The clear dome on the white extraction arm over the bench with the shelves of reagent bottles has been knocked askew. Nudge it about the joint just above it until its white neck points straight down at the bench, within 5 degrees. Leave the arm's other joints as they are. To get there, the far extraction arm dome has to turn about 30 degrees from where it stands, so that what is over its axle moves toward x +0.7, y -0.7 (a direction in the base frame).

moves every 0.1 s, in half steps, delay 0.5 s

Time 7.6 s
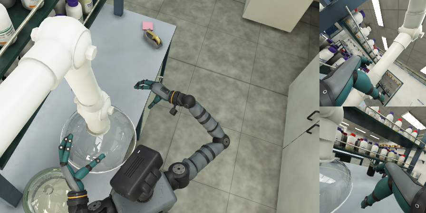C560 R519805436434575507441443557096t515488623i521606624m504606625r487607622l472604602e613819389 L470731340546483587586534461096t515512623i521394624m504394625r487393622l472396602e431796261

hold
hold
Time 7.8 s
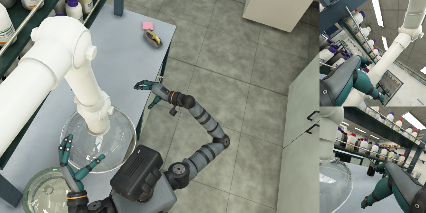C560 R519806436434575507441443557096t515488623i521606624m504606625r487607622l472604602e613819389 L470731340546483587586534461096t515512623i521394624m504394625r487393622l472396602e431796261

hold
hold
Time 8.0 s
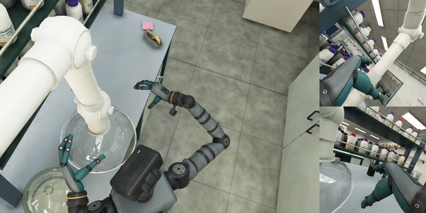C560 R519806436434575507441443557096t515488623i521606624m504606625r487607622l472604602e613819389 L470731340546483587586534461096t515512623i521394624m504394625r487393622l472396602e431796261

hold
hold
